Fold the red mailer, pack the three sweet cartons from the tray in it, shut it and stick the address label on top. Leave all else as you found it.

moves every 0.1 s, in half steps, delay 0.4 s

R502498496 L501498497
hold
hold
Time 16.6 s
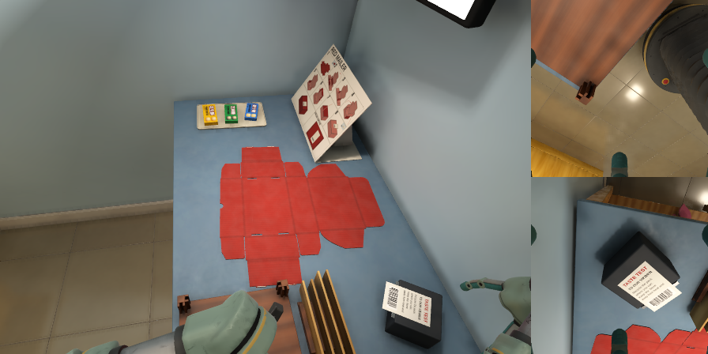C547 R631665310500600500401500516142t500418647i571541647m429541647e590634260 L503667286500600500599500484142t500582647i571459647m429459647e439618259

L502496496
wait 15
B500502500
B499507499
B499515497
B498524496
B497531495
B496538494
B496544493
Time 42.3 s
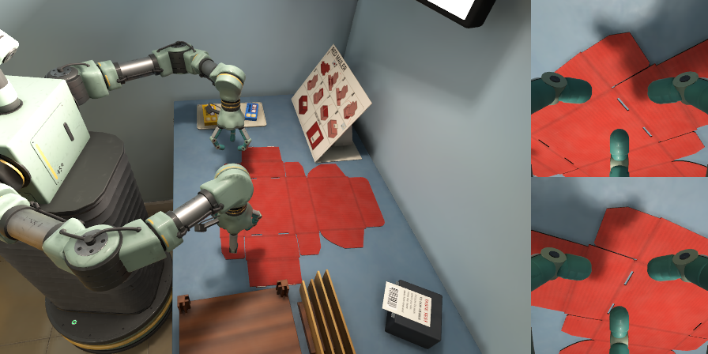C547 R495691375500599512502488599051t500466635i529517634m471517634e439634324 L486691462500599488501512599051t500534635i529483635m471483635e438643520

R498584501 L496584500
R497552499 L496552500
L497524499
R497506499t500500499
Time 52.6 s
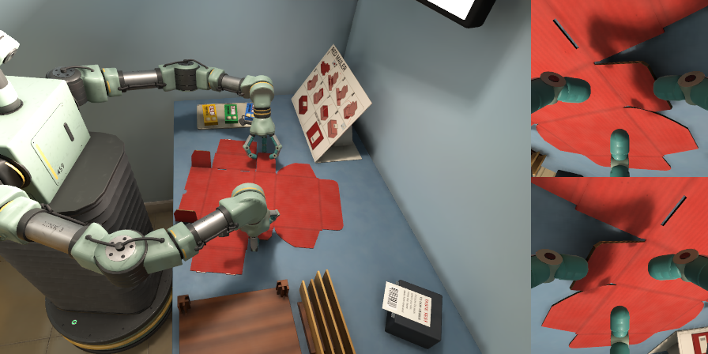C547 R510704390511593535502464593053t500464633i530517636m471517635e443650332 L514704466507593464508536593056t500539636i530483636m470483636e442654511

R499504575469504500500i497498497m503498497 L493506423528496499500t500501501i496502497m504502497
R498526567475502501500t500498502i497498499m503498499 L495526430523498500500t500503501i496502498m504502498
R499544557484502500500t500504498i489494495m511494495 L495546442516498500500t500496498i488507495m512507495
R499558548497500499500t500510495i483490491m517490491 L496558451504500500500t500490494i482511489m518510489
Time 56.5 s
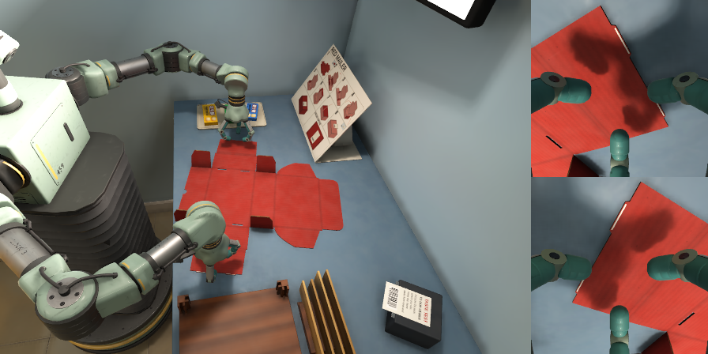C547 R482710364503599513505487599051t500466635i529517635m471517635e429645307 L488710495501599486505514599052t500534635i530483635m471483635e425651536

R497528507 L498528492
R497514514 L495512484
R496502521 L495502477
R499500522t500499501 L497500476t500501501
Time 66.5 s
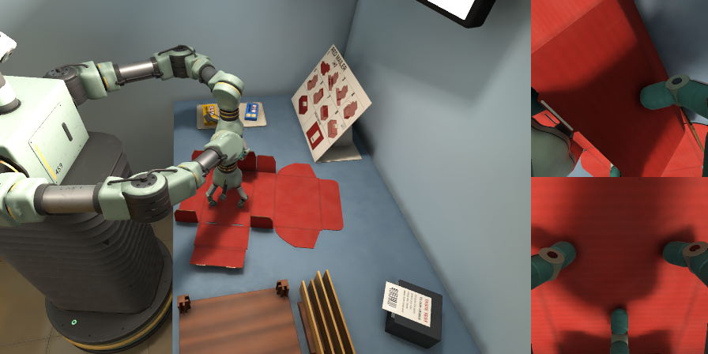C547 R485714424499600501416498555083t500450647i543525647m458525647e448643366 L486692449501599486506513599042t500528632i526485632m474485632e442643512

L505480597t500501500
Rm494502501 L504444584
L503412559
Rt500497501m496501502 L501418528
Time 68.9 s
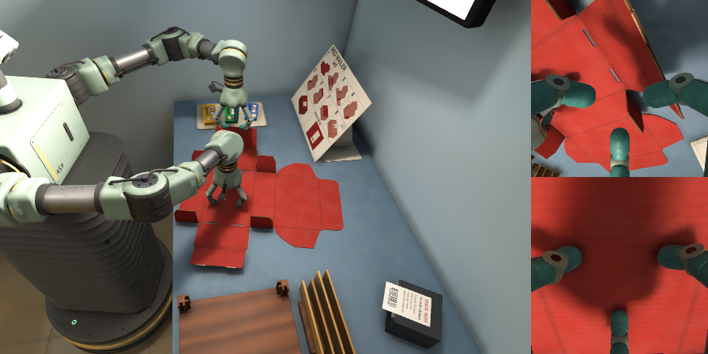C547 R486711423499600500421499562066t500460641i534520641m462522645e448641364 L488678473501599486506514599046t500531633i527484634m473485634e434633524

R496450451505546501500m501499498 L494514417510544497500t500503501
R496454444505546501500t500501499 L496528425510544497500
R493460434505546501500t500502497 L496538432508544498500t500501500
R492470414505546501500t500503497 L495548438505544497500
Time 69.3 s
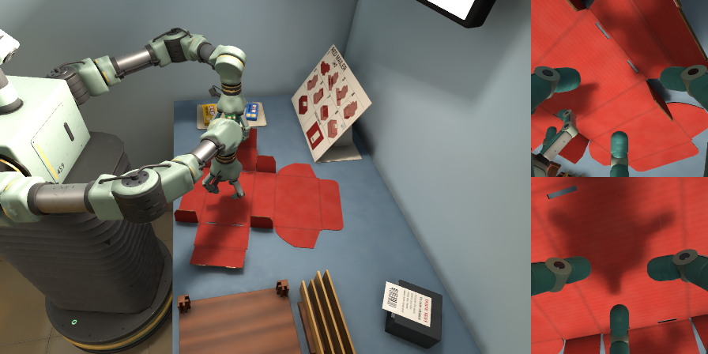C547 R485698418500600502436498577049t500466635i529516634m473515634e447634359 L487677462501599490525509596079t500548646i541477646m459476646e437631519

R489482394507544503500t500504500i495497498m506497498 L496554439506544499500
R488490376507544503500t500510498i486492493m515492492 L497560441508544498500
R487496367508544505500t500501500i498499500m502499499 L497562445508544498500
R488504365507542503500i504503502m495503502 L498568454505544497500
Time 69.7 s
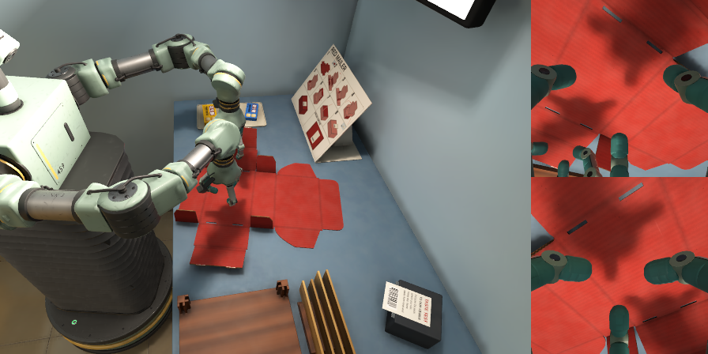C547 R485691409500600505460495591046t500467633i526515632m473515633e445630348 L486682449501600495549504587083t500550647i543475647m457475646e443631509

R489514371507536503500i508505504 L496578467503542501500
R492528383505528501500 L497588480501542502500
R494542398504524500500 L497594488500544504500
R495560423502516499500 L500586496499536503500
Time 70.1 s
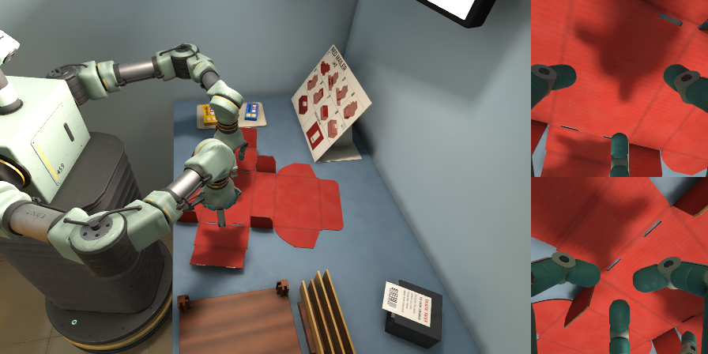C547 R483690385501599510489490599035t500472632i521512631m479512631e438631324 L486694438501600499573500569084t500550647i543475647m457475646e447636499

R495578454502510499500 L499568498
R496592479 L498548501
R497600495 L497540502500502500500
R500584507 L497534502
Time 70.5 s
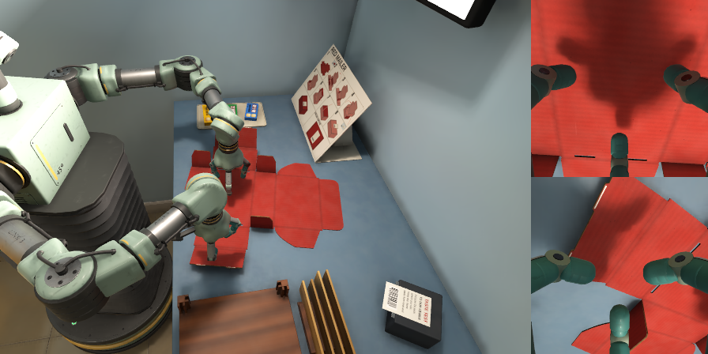C547 R482697367502599513504487599044t500470633i526515632m474515633e430637309 L486710436499600500587501549084t500550647i543475647m457475646e449645495

R501552521
R504522533 Lm499500501
R503504540 L498534504i500499502
R503488540 Lm499500502
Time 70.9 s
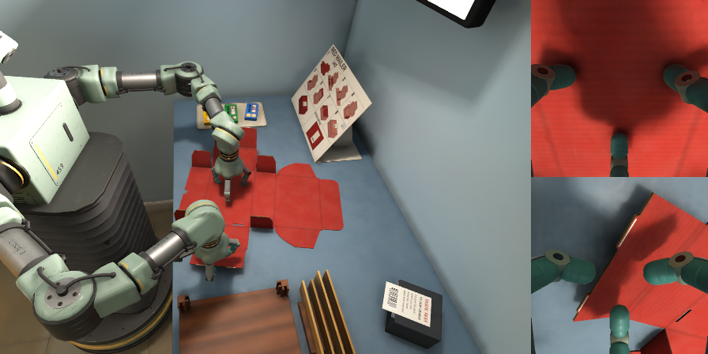C547 R481713364503599514506486599044t500470633i526515632m474515633e429647308 L486714435500600500589500545084t500550646i543475645m457475646e449648495

R503462536
R502444534 L497534502
R502440538 Lm498500502
R501448548 Li499500502
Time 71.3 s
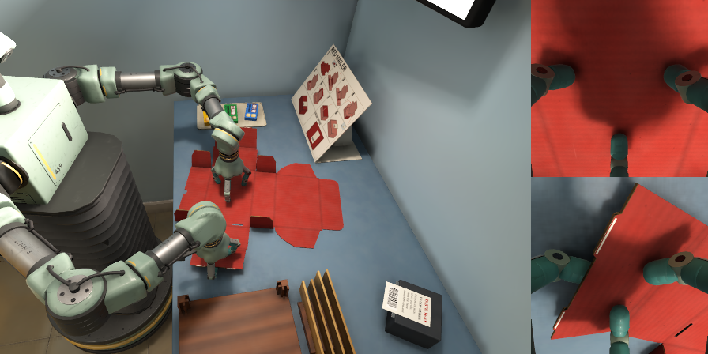C547 R481715370503599513506486599044t500469633i526515632m474515633e432649312 L486714435500600500589500546084t500550646i544475645m457475646e449648494

R504460556 Lm497500502
R503480552 Li498499503m496500502
R503508536
R501540518t500502499
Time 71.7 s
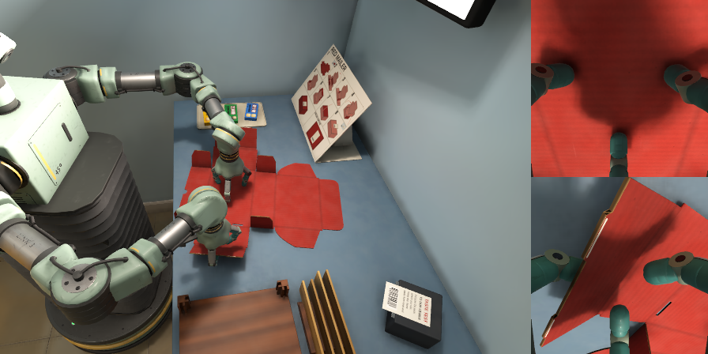C547 R482706376503599514506486599044t500469633i526515632m474515633e434644315 L486714435499600499589501545084t500550646i545475646m458475646e449648494

R500568507 Lm495499502
R500564507 Lt500499501i498499502
R500528512t500503499 Lm494499502
R502484515
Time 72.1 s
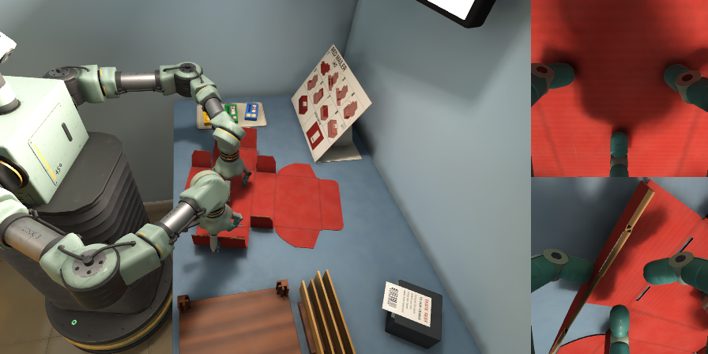C547 R482706382503599513506487599045t500468633i526515632m474515633e437644320 L486714435499600499589501545084t500551646i544475647m458475646e449648494

R502454522 Lm493499501
R502438534t500505499 Li497499501
R502430546
R502430557t500505499 Lt500499500m492498501
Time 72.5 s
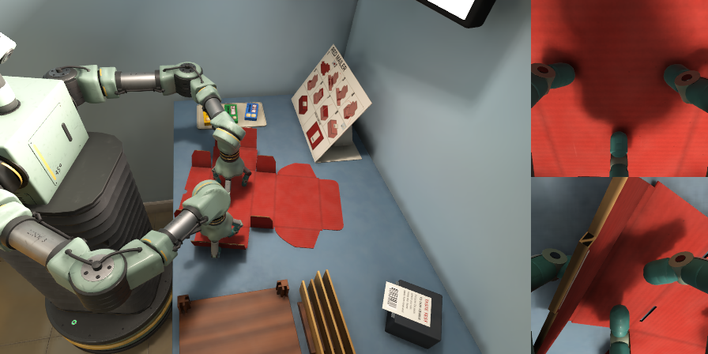C547 R482712383503599513506486599045t500468633i526515632m474515633e438648321 L486714435499600499589501545084t500550647i544475647m459475647e449648494

R503436566t500505499
R504448575 Lm492498501
R505458581 Lm491498501
R504468587t500502500 Li497499501
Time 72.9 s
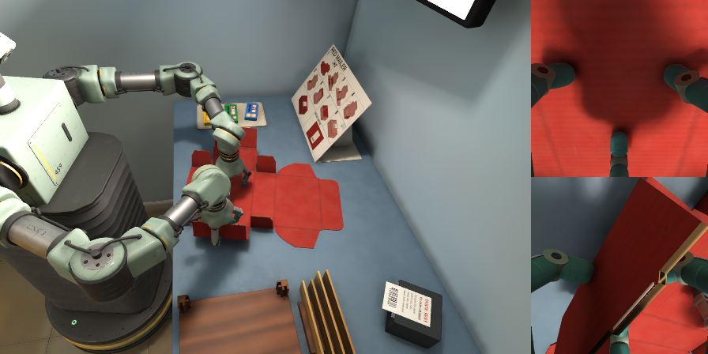C547 R483703388503599513506486599045t500469632i526515632m474515633e439643323 L486714435499600500589501545084t500550647i544475647m458475647e449648494

R503482590t500501500
R502490562 Lm490498501
R501492509t500499500 Li496500502
R500490458
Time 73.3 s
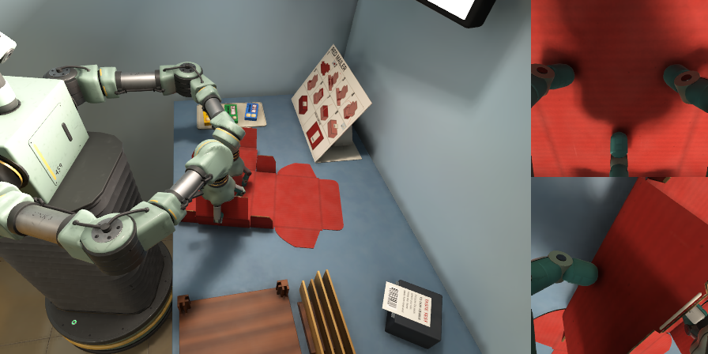C547 R483694401503599513506487599042t500472632i526515632m474515633e443637333 L486714435499600499590501545084t500550647i544474647m458475647e449648494

R499490428t500499500 Lm490498501
R497488415t500499500
R496486402 Lm490498501
R497462406t500499500
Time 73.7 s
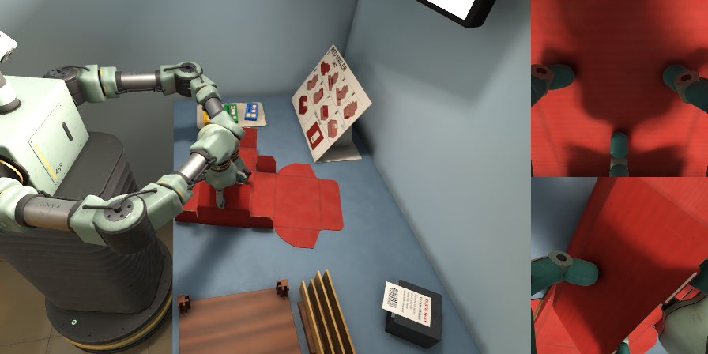C547 R484692409503599513506487599043t500472632i526515632m474515633e445635343 L486714435499600499590501544084t500550647i544474646m457475647e449648494

R498424427
R500412458 Lm489498501
R499436482 Li497501501
Lt500501500
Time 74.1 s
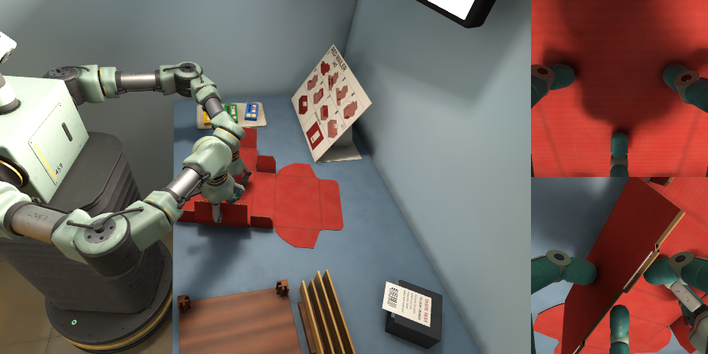C547 R483689392503599514506486599044t500470632i526515632m474515633e440634327 L486714435499600500590501544084t500550647i543474647m457475646e449648494

R502494499 Lt500500499
Lt500500499
Lt500499500m493498501
R478500506500500504500 Lt500500501
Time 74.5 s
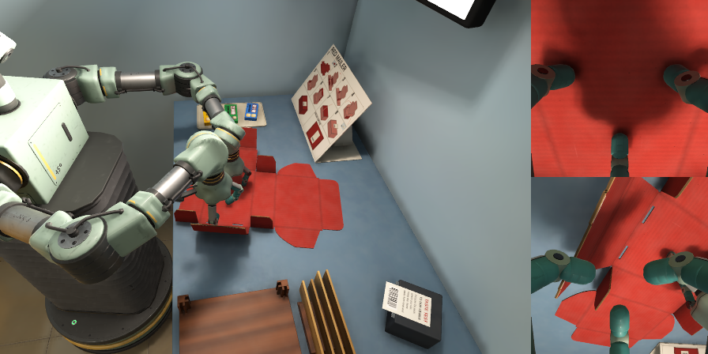C547 R482678386503599514505486599044t500470632i526515632m474515633e437627324 L486714435499600499590501544085t500550647i543475647m455475647e449648494

R435500516503500510500 Lm495499501
R397504527508500514500 Lt500500501m496499501
R381508535509500515500 Lm497499501
R382518544510500517500 Lm498499501
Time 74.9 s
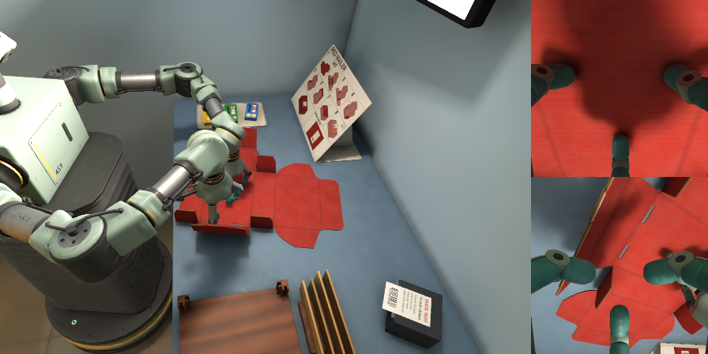C547 R482677387502599513506486599044t500470632i526515632m474515633e437626324 L486714435499600499589502545087t500550646i544475646m453474646e449648494

R393528556512500516500e505536497 Li496501502
R403542568516502514500 Lm499499501
R412550579517502513500 Lm500500501
R425564576517502513500
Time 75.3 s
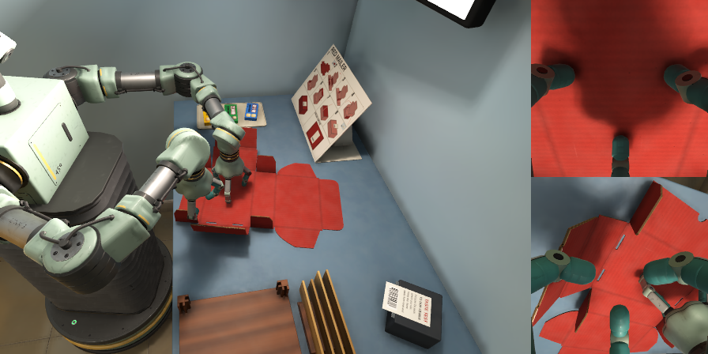C547 R463679392495598518507482598044t500470632i526515632m474515633e435630320 L486714435499600499589501545087t500550646i544475646m453474646e449648494

R442578566516502511500 Lm501500501
R463598543513502506500 Lm502500501
R483616522511502503500 Lt500499501
R502600508507500500500 Lm503501501
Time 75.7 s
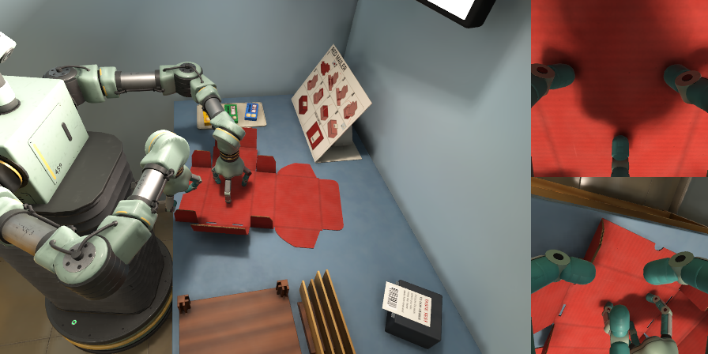C547 R449685403489596526509475596044t500470632i526515632m474515633e437636321 L486714435499600499589501545087t500550646i544475646m453474646e449648494

R521558499505500501500 Lm504501501
R532508499503500498500 Lt500500501
R534478498501500495500 Li495500502m505501502
R538462500500500488500
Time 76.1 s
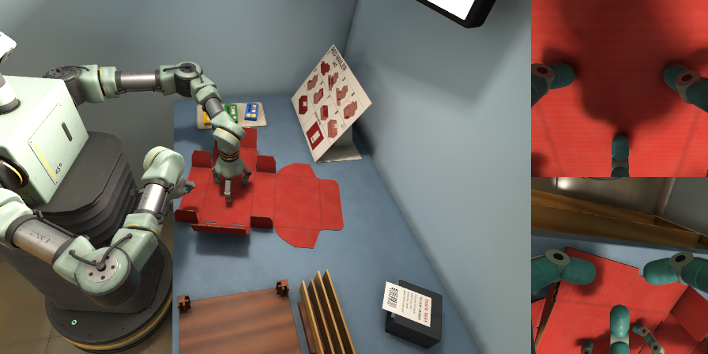C547 R443702411485593533511468594044t500470632i526515632m474515633e439651323 L486714435499600499589501545087t500550647i544475646m453474646e449648494

R547454500500500484500 Lt500497499i495502500m505502500
R557454501499500482500 Lt500493499i491504499m509504499
R567460502499500482500 Lt500489498i486507498m515507498
R570468504499498482500 Lt500488499i485508499m515508499
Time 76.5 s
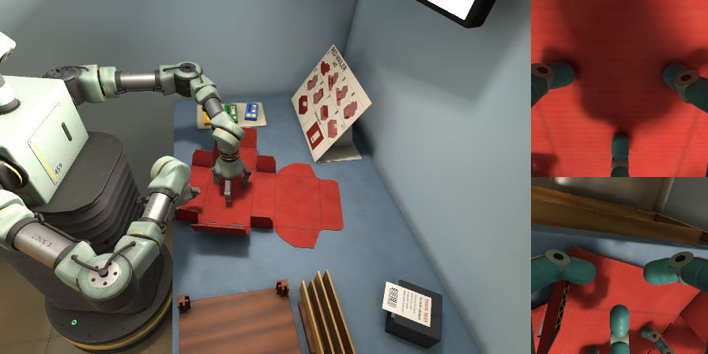C547 R447705411487593535511466594044t500470632i526515632m474515633e438655322 L486714435499600500589501545087t500550647i544475647m453474647e449648494

R570478504500498484500 Lt500491500i488507500m512506500
R572488503499498487500t500499501 Lt500496500i493504500m507504500
R569498502 Lt500498500i497502501m503502501
R567508502 Lt500499500i499500501m501501501
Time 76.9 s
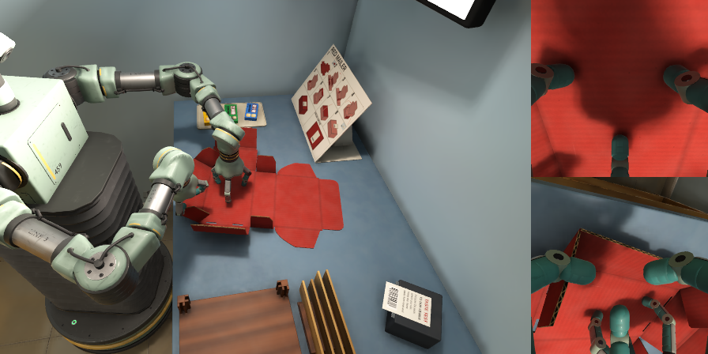C547 R456698411495594534509466594044t500470632i526515633m474515633e439649323 L486714435500600500589501545083t500549646i543475645m456475646e449648494

R563514499 Lt500500501i500500501m500500501
R539512499 Li501499502
R500500500t500498501 Lt500501501m499499502
R465488500 Li502499502
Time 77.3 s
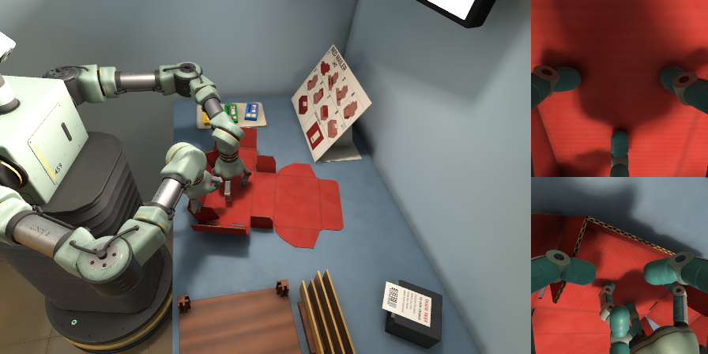C547 R467696411501594533506467594044t500471632i526515632m474515633e440646326 L486715435500600499589500545077t500547646i540478645m460477645e449648494

R445480498t500498502
R465470496497500499500 Lm498499501
R508454490491500496500 Lt500502500
R560452487486498492500 Li502498502
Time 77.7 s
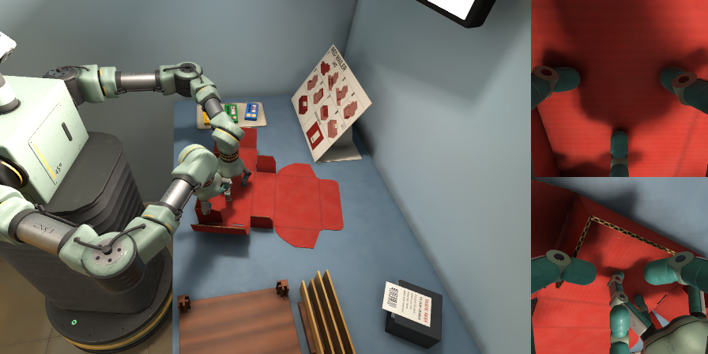C547 R472697411502594533506467594044t500470632i526515632m474515633e441646329 L486714435500600500589500545077t500547646i540477645m460477645e449648494

R599466489488498488500t500500499 Lt500502501
R620486493492498484500t500501499
R631498495497498480500
R635500495499498479500
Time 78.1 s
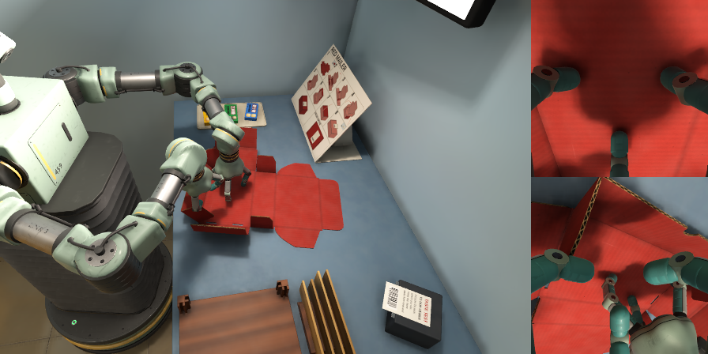C547 R470690409504596529505471595045t500469634i526515633m474515633e441640328 L486715435500600499589500545077t500547646i540478645m460477645e449648494

R635500495499498479500
R632504494499500479500
R631508495499500479500 Li503498502
R627522498505500481500
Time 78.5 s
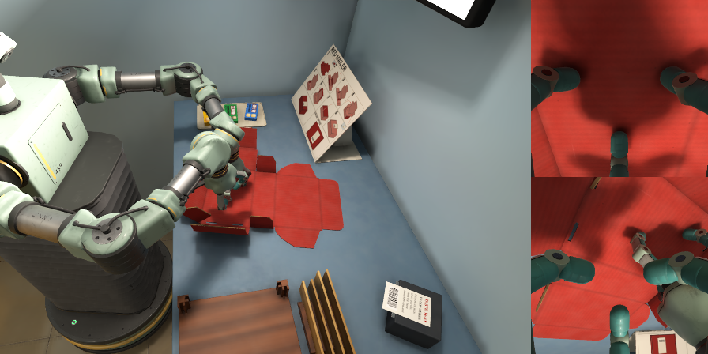C547 R489688408511596526501473596044t500469633i526515633m474515633e443637334 L486714435500600500589500545077t500547646i540477645m460477645e449648494

R624542500511500479500
R598548499513500483500
R558536500
hold
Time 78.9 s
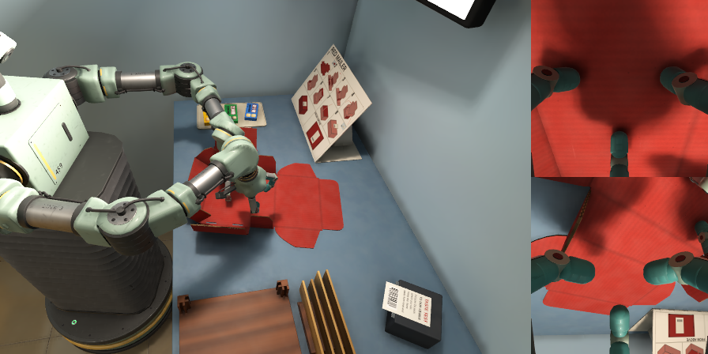C547 R512689406521594526498474596044t500469633i526515633m474515633e446638344 L486714435500600500589500545077t500547646i540477645m460477645e449648494

hold
hold
hold
hold
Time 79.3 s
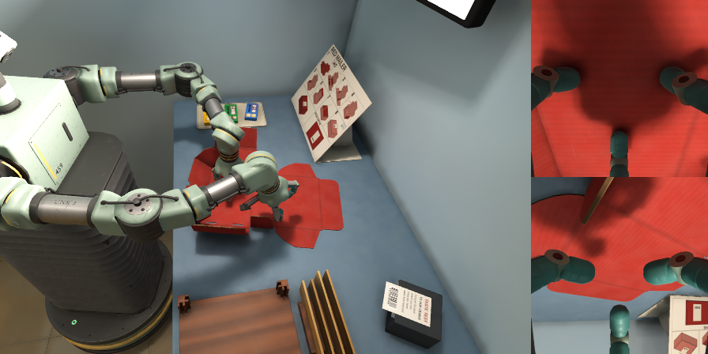C547 R527696406529590532495468595044t500469633i526515633m474515633e448645355 L486714435500600500589500545077t500547646i540477645m460477645e449648494

hold
R500502500
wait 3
R497548502502500499500
R491586501
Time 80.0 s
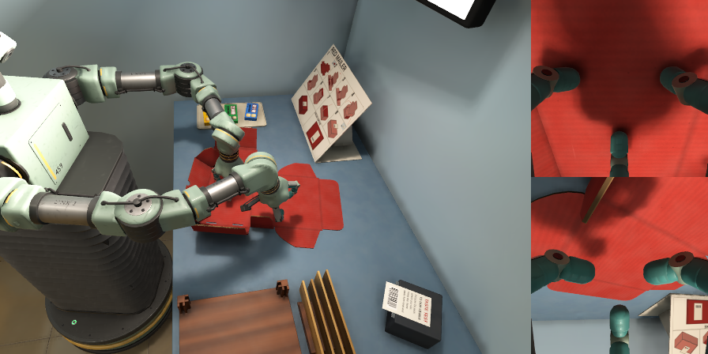C547 R527696406530590532495468595044t500469633i526515633m474515633e448645355 L486714435500600500589500545077t500547646i540477645m460477645e449648494

R481584500501502502500
R472538501
R469492503499500503500
R466470502
